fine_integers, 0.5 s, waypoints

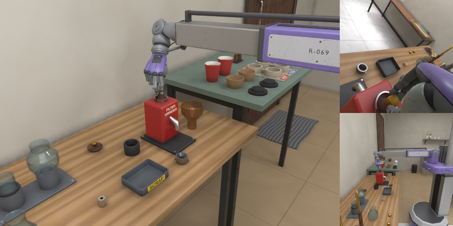R 763 -103 211, 1 0 -100, -27 96 0, 15, tips 14 32 121, 23 62 122, 6 62 121, -8 29 64, -17 31 56. Base. Camera 241 734 620, 45 -77 -46, -87 -49 -3
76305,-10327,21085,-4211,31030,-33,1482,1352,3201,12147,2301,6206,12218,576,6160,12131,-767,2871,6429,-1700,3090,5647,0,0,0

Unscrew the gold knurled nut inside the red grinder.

76172,-10270,21125,-1202,31433,-87,2033,1373,2988,12062,2317,6653,12223,580,6578,12159,-784,2869,6343,-1653,3096,5718,-6,-7,-2
